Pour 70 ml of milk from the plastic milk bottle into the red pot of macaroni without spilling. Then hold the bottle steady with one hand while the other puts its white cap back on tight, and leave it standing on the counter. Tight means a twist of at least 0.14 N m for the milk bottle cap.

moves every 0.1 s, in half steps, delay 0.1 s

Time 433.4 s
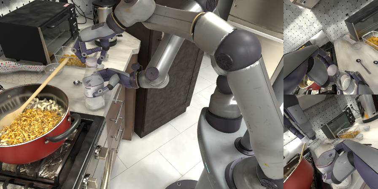C539 R458621404418535455452500587060t517514637i526590638m505591638r485591634 L461590406483598504599517503035t516475636i525424638m505424638r489472571

hold
L498502500
Rt500512499i500495500 L496502500
L496500500
hold
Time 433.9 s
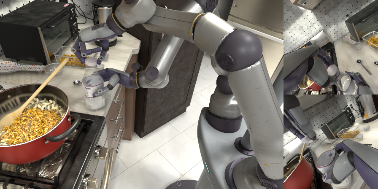C539 R458621404418535455452500587061t517514637i526591638m505591638r485591634 L460590406482598504598518503035t517475636i525424638m505424637r489472571

hold
hold
hold
hold
hold
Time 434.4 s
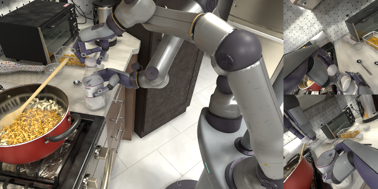C539 R458621404418535455452500587061t517514637i526591638m505591638r485591634 L460590406482598504598518503035t517475636i525424638m506424637r489472571

hold
L498502502498500498500
hold
L498502500498500496500
L498502500500500496500
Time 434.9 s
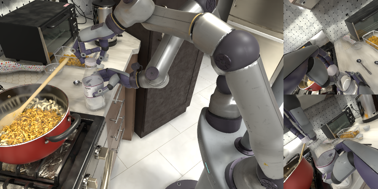C539 R458621404418535455452500587061t517514637i526591638m505591638r485591634 L460590406484599502599516503035t517475636i525424638m505424637r489472571

L498502500500500496500
L498502500
hold
hold
hold
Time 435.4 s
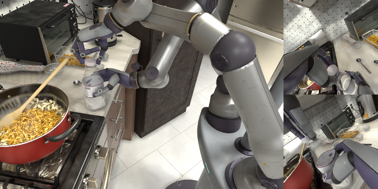C539 R458621404418535455452500587061t517514637i526591638m505591638r485591634 L459590406485599502599515503035t517475636i525424638m506424637r489472571

hold
hold
L500502500500504498500
L500502500500508498500
L498500498500510500500
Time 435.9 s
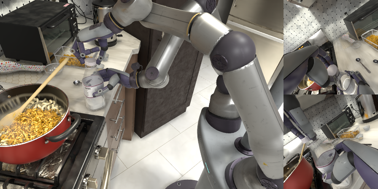C539 R458621404418535455452500587061t517514637i526591638m506591638r485591634 L459590406486599503599514500035t517475636i525424638m506424637r489472571

L498502500500510500500
L500502500500508500500t499491499m500503499
Rt499513499i501494500 L500500500500508500500
Rt499514499i501494500r499497499 L500500500t500490498i500506498
Ri501494500r499497499
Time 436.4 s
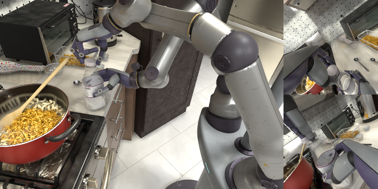C539 R458621404418535455452500588061t517514637i526591638m506591638r485591634 L459590406486599503599514492035t516476637i525425638m506425637r489472571

Ri501494499r499497499 Lt500492499i500504499m500502500
Ri501494499r499497500
Ri501494499r499497500 Lt501491498i500505499m500503499
Rt499513499i501494500m500494500r499498500 L498500500t501489498i500506499m500504499
Rt499512499i501495500m500495500 L498502498
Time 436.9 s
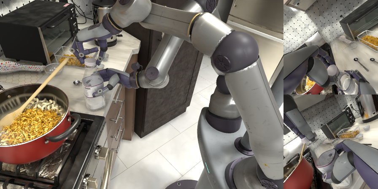C539 R458621404418535455452500587060t517514637i526591638m506591638r485591633 L459590406486599503599514492035t516476637i525424638m506424637r489472571

Rt499511499i501495500 L496502498502500498500t501489498
Ri501496500 L496500498502500494500
Rt499510499i501496500 L496500498504500492500t501487498i500507499m500504499
Ri501496500 L496502498504500494500t501486497i500507498m500505498
Ri501495500 L496502498502500494500
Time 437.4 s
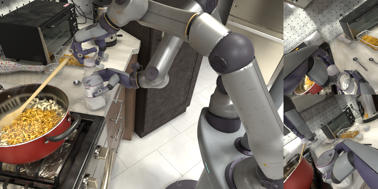C539 R458621404418535455452500587061t517514637i526591638m506591638r485591633 L459590406491599506599510493034t516476637i525425638m506425637r489472571

Rt499511499i501495500r499498500 L498502498502500494500i500507498
Rt499512499i501494500 L498502498504500494500t502484496i500508498m500505498
Rt499513499i501494500m500494499r499498500 Lt502484497
Ri501494500r499498500 L498502500
Ri501494500r499498500 Lt501484497m500505499
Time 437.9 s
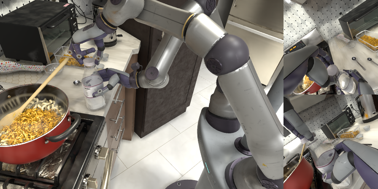C539 R458621404418535455452500587061t517514637i526591638m505591638r485591633 L458590406495600507600506493034t517476637i525425638m506425637r489472571

Ri501494499r499498500
Ri501494499r499497500
Ri501494499r499497500
Ri501494500r499498500
Rt499512499i501495500r499498500
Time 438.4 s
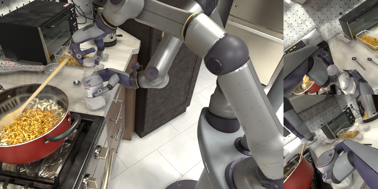C539 R458621404418535454451500587060t517514637i526591638m506591638r485591633 L458590406495600507600506493034t517475637i525425638m506425637r489472571

Rt499511499i501495500m500495499r499498500
Ri501495500r499498500
Ri501495500r499498500 L500502500500496498500
Ri501495500r499498500 L500502500502492498500
Rt499512499i501495500r499498500 L498502500502490498500
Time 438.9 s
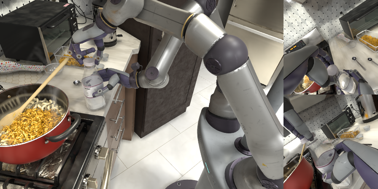C539 R458621404418535454451500587061t517514637i526591638m505591638r485591634 L458590406495600508600505496034t516475637i525425638m505425637r489472571

Ri501495500r499498500 L498502500500490498500
Ri501494500r499498500 L500504500500490498500
Rt499513498i501494499m500494499r499498500 L500504500502492498500
Ri501494499r499497500
Ri501494499r499497500
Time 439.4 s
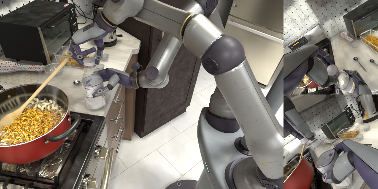C539 R458621404418535454451500587060t517514637i526591638m505591638r485591634 L458590406496600508600504503034t516475637i525425638m506425637r489472571

Rt499513499i501494500r499498500 L498502500500498500500
Rt499512499i501495500r499498500
Rt499511499i501496500m500495499r499498500
Rt499510499i501496500r499498500 L500504500
Ri501496500r499498500
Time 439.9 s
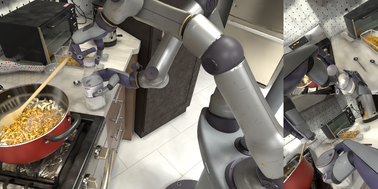C539 R458621404418535454451500587061t517514637i526591638m505591638r485591634 L458590406496600508600504503034t516475637i525425638m505425637r489472571

Ri501495500r499498500 Lt503484497
Rt499511499i501495500r499498500
Rt499512499i501495500r499498500 L498502500500504498500
Ri501495500m500494499r499498500 L498502500500508498500
Ri501494500r499498500 L498504500500508500500
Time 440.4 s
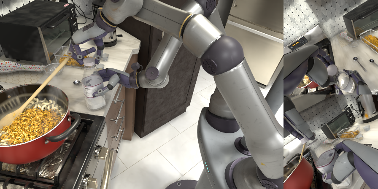C539 R458621404418535454451500587061t517514637i526591638m505591638r485591634 L458590406497600508600503500034t517475637i525425638m505425637r489472571

Ri501494500r499498500 L500504500502508500500
Rt499513499i501494500r499498500 L500502500502510498500
Ri501494500r499498500 L498502500500510498500
Ri501494500r499498500 L498504500500510500500
Ri501494499r499497500 L500504500500510500500
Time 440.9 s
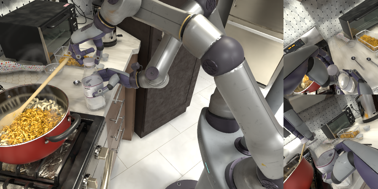C539 R458621404418535455452500587061t517514637i526591638m506591638r485591634 L458590406498600509600503492034t518476637i525425638m506425637r489472571

Ri501493499r499497500 L500502500500510500500
Ri501494500r499497500 L500502500502508500500
Ri501494500r499498500 L500502498502508498500
Rt499512499i501495500r499498500 L498502500500510498500t500483496m500504499
Rt499511499i501495500r499498500
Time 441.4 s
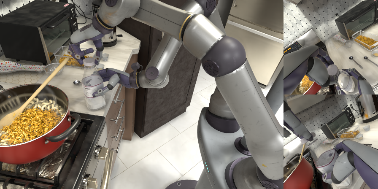C539 R458621404418535455452500588060t517514637i526591638m506591638r485591634 L458590406499600509599502483034t518475637i525425638m506425637r489472571

Ri501495500r499498500
Ri501495500r499498500
Rt499512499i501494500r499498499
Ri501494500r499498499 Lt499484496
Rt499513499i501494500r499498500
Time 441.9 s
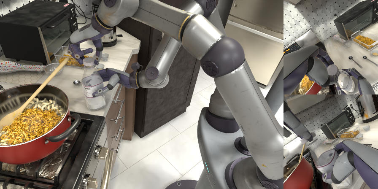C539 R458621404418535455452500587061t517514637i526591638m506591638r485591633 L458590406499600509598502483034t517475637i525425638m506425637r489472571

Ri501494499r499498500
Ri501494499r499498500
Ri501494499r499497500
Ri501494500r499498500 L500502498500504500500
Rt499512499i501495500r499498500 L500502498500508502500
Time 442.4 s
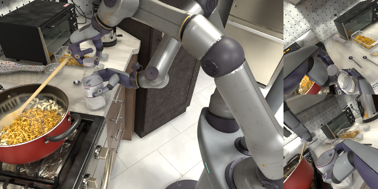C539 R458621404418535454452500587060t517514637i526591638m505591638r485591633 L458590406499600509598502482034t516475637i525425638m506425637r489472571

Rt499511499i501495500r499498500 L500502500502510500500
Ri501495500r499498500 L500502500502510500500
Ri501495500r499498500 L498502500500510500500
Ri501495500r499498500 L500502500500508500500t501486497i500507498m500504499
Ri501495500r499498500 L498502500500508498500t501484497i500508499m500505499
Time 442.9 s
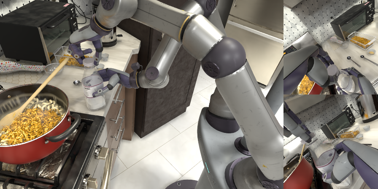C539 R458621404418535455452500588061t517514637i526591638m506591638r485591633 L458591406500600510596503473034t517475636i525424638m505425637r489472571

Rt499512499i501494500r499498500 L500502500500510498500
Ri501494500r499498500 L498502500500510500500i500509498
Ri501494500r499498500 L500502498500510500500t499485497
Ri501494500r499498500 L498502500500510500500
Ri501495500r499498500 L498502500502510500500
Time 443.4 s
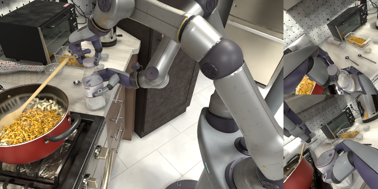C539 R458621404418535455452500588061t517514637i526591638m506591638r485591633 L458590406501600510594502465034t519475637i525424638m505425637r489472571

Rt498512499i501494500r499498500
Ri501494500r499498500 L500502500500502500500t496484496
Rt498513498i501494499r499498500
Ri501494499r499498500
Ri501494500r499498500
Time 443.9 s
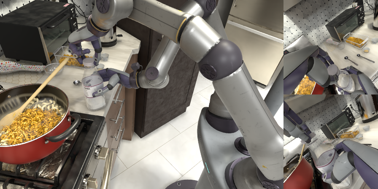C539 R458621404418535455452500588060t517514637i526591638m506591638r485591633 L458591406502599510593502463034t519475637i525424638m506425637r489472571

Rt498512499i501495500r499498500
Rt498511499i501495500r499498500 Lt495481495i500510497m500505498
Rt498510499i501495500m500495499r499498500 L500502500500498498500t496479495i500511498m500506498
Ri501495500r499498500 L498502502498494498500m500507498
Ri501495500r499498500 L498502504496492498500
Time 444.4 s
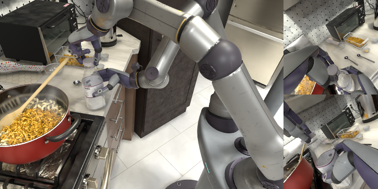C539 R458621404418535455452500588061t517514637i526591638m506591638r485591633 L458590406502600509594501465034t518475637i525424638m506425637r489472571

Rt497512499i501494500r499498500 L500504504496492498500t496479495i500511497
Ri501494500r499498500 L500504502498492498500
Rt498513499i501494500r499498500 L498504502498490498500
Ri501494500m500494500r499498500 L498504502496490498500
Ri501493500r499498500 L500506502496492498500
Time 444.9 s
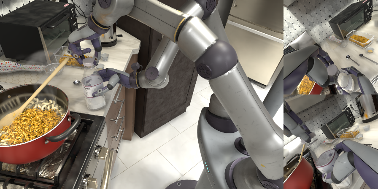C539 R458621404418535455452500588061t517514637i526591638m506591638r485591633 L458591406503600507597499474033t515475637i525425638m506425638r489472571

Ri501493499m500494499r499498500
Ri501494500r499498500
Ri501494500r499498500 Lt501479494
Rt497512498i501495500r499498500
Ri501495500r499498500
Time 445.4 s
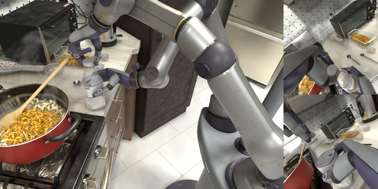C539 R458621404418535455452500588060t517514637i526591638m505591638r485591634 L458591406503600506597498476033t515475636i525425638m505425638r489472571

Ri501495500r499498500
Rt498511499i501495500r499498500
Ri501495500r499498500
Ri501494500r499498500
Rt498512499i501494500r499498500 L498504500500494498500
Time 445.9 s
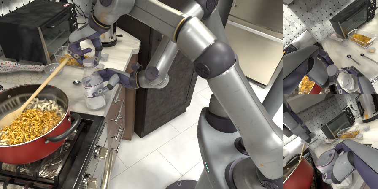C539 R458621404418535455452500588061t517514637i526591638m505591638r485591634 L458591406503600506597498476033t515475636i525425638m505425638r489472571

Rt498513499i501494500r499498500 L498506500500490498500
Ri501494499r499498500 L498506502500490500500t502479495m500508497
Rt498514498i501494499r499498500 L500506502500494500500
Ri501493499r499498500
Rt498513498i501494500r499498500 L498504500
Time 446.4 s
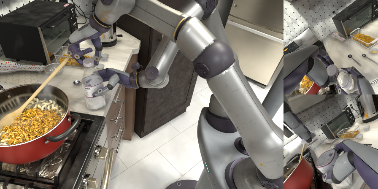C539 R458621404418535455452500588060t517514637i526591638m505591638r485591634 L458591406504600506598497482033t514475636i525425638m505425638r489472571

Rt498512499i501494500r499498500
Rt498511499i501495500r499498500
Rt498510499i501495500r499498500 Lt504479495
Ri501495500r499498500
Ri501495500r499498500 L500502500500498500500
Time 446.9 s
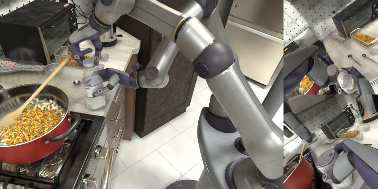C539 R458621404418535455452500587061t517514637i526592638m506591638r485591634 L458591406504600506598497482033t515475636i525425638m505425637r489472571

Rt498511499i501494500r499498500 L500502500500494502500
Ri501494500r499498500 L500502502500490502500
Rt498512499i501494500r499498500 L500502500500490502500
Rt499512499i501494500r499498500 L498502500500492502500
Ri501494500r499498500 Lt506479495
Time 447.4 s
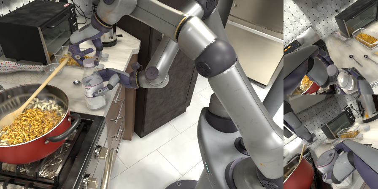C539 R458621404418535454451500587061t516514637i526591638m505591638r485592634 L458591406502600506599499489033t514475636i525425638m505425637r489472571

Rt499513499i501493500r499498499
Ri501493500r499497499
Ri501493499r499497500
Rt499514498i501493499m500493499r499497500
Ri501493499r499497500
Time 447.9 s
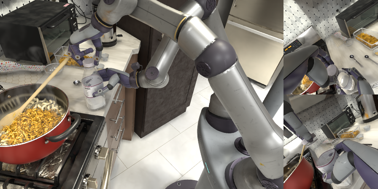C539 R458621404418535454451500587060t516515637i526591638m506591638r485591633 L458591406502600506599499489033t514475636i525425638m505425637r489472571

Rt499513499i501493500r499497500 L500502502
Rt499512499i501494500m500494499r499498500 L502502502498504502500
Rt499511499i501494500r499498500 L504502500496508502500
Rt499510499i501495500r499498500 L504504500496508502500
Ri501495500r499498500 L504504502496508504500
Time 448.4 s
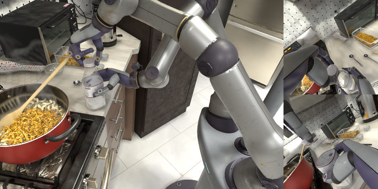C539 R459621404418535454451500587060t516514637i526591638m506591638r485592633 L459591406501600504599500484033t516475636i525425638m505425637r489472571

Ri501495500r499498500 L504504502496506504500
Rt500511499i501495500r499498500 L502506502496504502500
Ri501495500r499498500 L500506500498498500500
Rt500512499i501495500r499498500 L500506500500494500500
Ri501494500r499498500 L500508502500498500500
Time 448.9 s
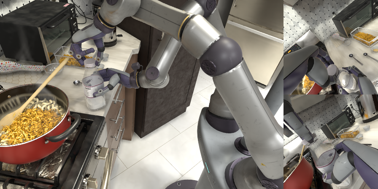C539 R459621404418535454451500587061t516514637i526591638m505591638r485592634 L459591406499600502599501483033t516475636i525425638m505425637r489472571

Ri501494500r499498500 L500508502500504500500
Ri501494500r499498500
Ri501495500r499498500 L500508500500498500500
Ri501495500r499498500
Ri501495499r499498500
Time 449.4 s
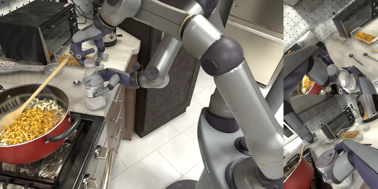C539 R459621404418535454451500587061t516514637i526591638m505591638r485592634 L459592406498600502598502482033t517475636i525425638m506425637r489472571

Rt501512499i501495499r499498500
Ri501495500r499498500
Ri501495500r499498500
Ri501495500r499498500
Ri501495500r499498500
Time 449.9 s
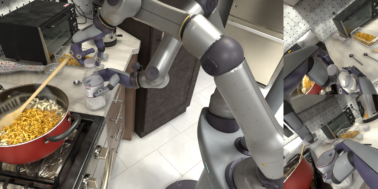C539 R459621404418535454451500587061t516514637i526591638m505591638r485592634 L459592406498600502598502482033t516475636i525425638m505425637r489472571

Ri501495500r499498500
Ri501495500r499498500
Ri501495500r499498500 L500506502498502498500
Ri501495500r499498500 L498506502498506498500
Ri501495500r499498500
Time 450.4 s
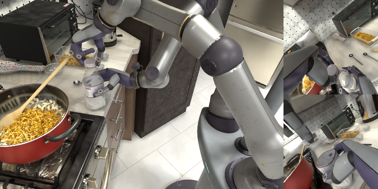C539 R459621404418535454451500587061t516514637i526591638m505591638r485591634 L459592406499600502598501480033t517475636i525425638m506425637r489472571

Ri501495500r499498500
Ri501495500r499498500
Ri501494500r499498500
Rt501512499i501494500r499498500
Ri501494500r499498500
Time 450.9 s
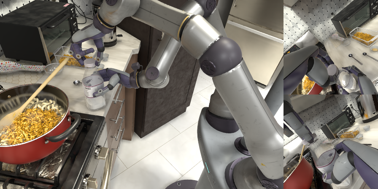C539 R459621404418535455452500587061t516514637i526591638m505591638r485591634 L459592406499600502598501479033t517475636i525425638m505425637r489472571

Ri501495500r499498500 L500506500500502498500
Ri501495500r499498500 L500506500500504498500
Ri501495500r499498500 L500506500502506500500
Ri501494500r499498500
Rt501513499i501494500r499498500
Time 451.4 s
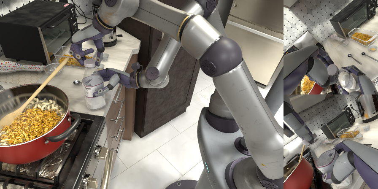C539 R459621404418535455452500587061t517514637i526591638m505591638r485591634 L459592406499600503597501476033t518475636i525425638m506425637r489472571

Ri501494500r499498500
Ri501494500r499498500
Ri501494500r499498500
Ri501494500r499498500
Ri501494499r499498500
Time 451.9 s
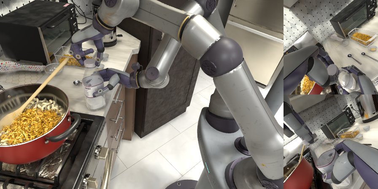C539 R459621404418535455452500588060t517514637i526591638m505591638r485591634 L459592406500600503597501476033t518475636i525425638m505425637r489472571

Ri501494499r499498500 L500506500498504498500
Ri501494500r499498500 L500506500498508498500
Rt501512499i501495500r499498500
Ri501495500r499498500 L500506500500502500500
Rt501511499i501495500r499498500
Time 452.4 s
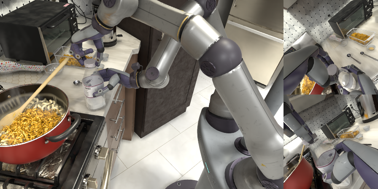C539 R459621404418535455452500588060t517514637i526591638m506591638r485591634 L459592406500600502596501472033t519475636i525425638m506425637r489472571

Ri501495500r499498500 Lt500479495
Ri501495500r499498500
Ri501495500r499498500
Ri501495500r499498500
Rt501512499i501495500r499498500 L500506500498496498500
